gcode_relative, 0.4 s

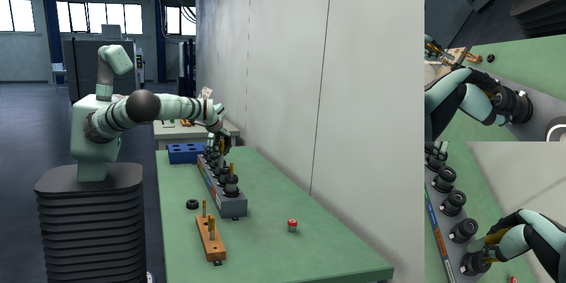R 500 -232 230, -1 0 -100, 88 47 -1, 11, tips 13 25 104, 20 50 105, 6 46 105. L 528 107 139, 0 0 -100, 40 92 0, 44, tips 13 -10 104, 20 -66 105, 5 -66 105. Camera 239 -1313 576, 19 95 -26, 98 -20 1

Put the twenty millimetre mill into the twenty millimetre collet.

T1 G91 G1 X25.2 Y47.4 Z-8.3 A0.0 B-0.2 C-7.0 S0.0
T2 G91 G1 X0.2 Y0.5 Z-0.2 A0.0 B0.0 C0.0 S28.6
